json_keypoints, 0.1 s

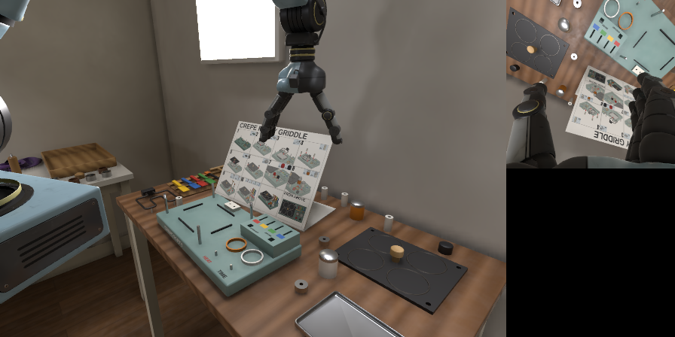R 628 -306 306, 0 0 -100, 0 100 0, 152, tips 0 -92 176, 30 90 178, 0 90 178, -30 90 178. Base. Camera -105 -478 484, 87 36 -34, 38 -93 -3
{"arm": {"points": [627.5, -305.9, 425.7, 627.6, -391.9, 305.6, 627.6, -219.6, 305.8], "thumb": [0.0, -92.4, 176.0], "index": [30.3, 90.2, 178.2], "middle": [0.0, 90.2, 178.2], "ring": [-30.3, 90.2, 178.2]}, "base": [0.0, 0.0, 0.000]}

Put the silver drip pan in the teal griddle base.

{"arm": {"points": [600.8, -321.9, 415.5, 589.6, -407.2, 295.5, 612.1, -236.4, 295.6], "thumb": [0.0, -87.4, 176.0], "index": [30.3, 85.2, 178.2], "middle": [0.0, 85.2, 178.2], "ring": [-30.3, 85.2, 178.2]}}
